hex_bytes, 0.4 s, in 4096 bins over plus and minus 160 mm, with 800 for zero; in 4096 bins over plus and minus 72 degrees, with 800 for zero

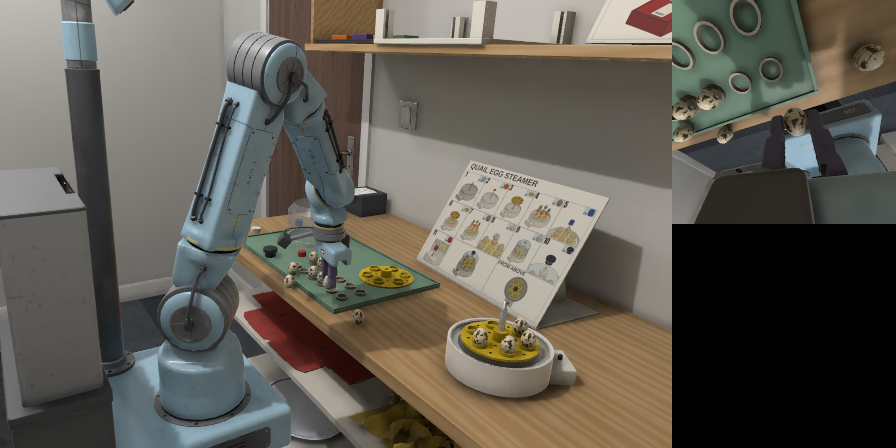R -2 447 1059, 0 100 0, 39 0 -92, 24. Base. Camera 514, 1 30 96, 100 -4 0

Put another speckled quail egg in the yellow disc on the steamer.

AD3B906BF8067FFA13B33800800800
